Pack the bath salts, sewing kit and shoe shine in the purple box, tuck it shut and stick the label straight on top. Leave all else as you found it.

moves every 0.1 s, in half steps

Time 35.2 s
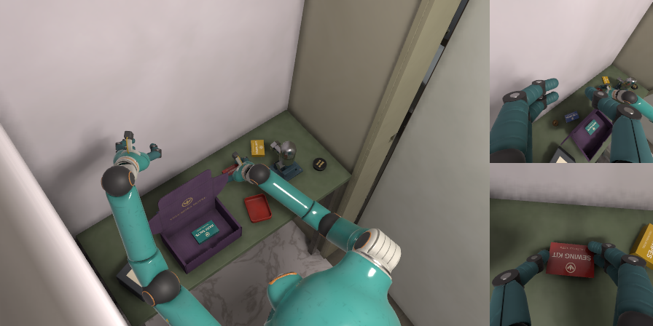C558 R502909502463576553575491565061t500458645i512533646m488540646e584884432 L439787445506559580600500492039t500529646i512473647m488473647e457809354

Rt500529493i500481496m500472495
Rt500525494i500488498m500472495
Rt500518496i500497500m500474496
Rt500510498i500506502m500479497
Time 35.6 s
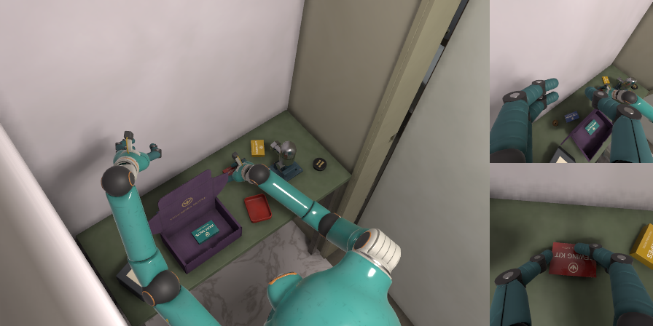C558 R502909502463576553575491565047t500463645i512512642m488542647e583884432 L439787445506559580600500492039t500529646i512473647m488473647e457809354

Rt500506499i500510503m500482498
R500498500t500503500i500511503m500485499
R500480500t500502500i500508502m500487499
R502460498500498502500i500505501
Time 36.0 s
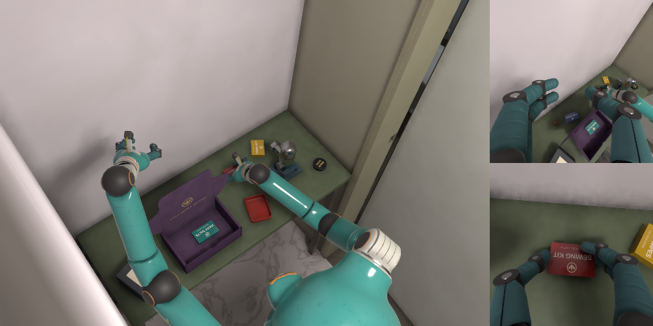C558 R502908502463577553575491565055t500460645i512524645m488541647e583884432 L439787446506559580600500492039t500529646i512473647m488473647e457809354

R506444490500492502500t500508499i500501500m500486498
R513444476500486502500t500513498i500496499m500483498
R521452457500478502500t500519497i500492498m500480497
R524462443500470502500e550504502
